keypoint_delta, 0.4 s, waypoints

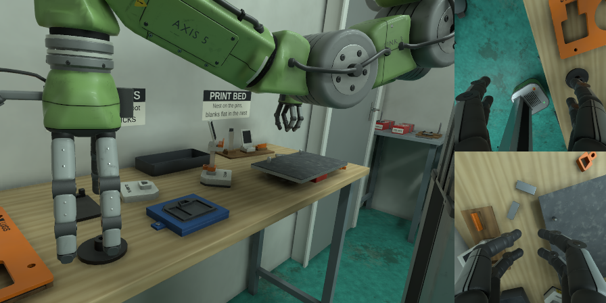R 251 177 1192, 0 100 0, 52 0 -85, 26, tips 18 -21 146, 18 20 146, -18 20 146, -18 -20 146. L -145 153 310, -1 100 0, -45 0 89, 126, tips 18 74 147, 18 -74 147, -18 -74 147, -18 74 147. Base. Camera 318, 2 24 97, 100 -7 0

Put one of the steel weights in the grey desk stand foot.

R503502504499500509502500489t500496500i500506500m500506500r500494500 L501500500 B500500500
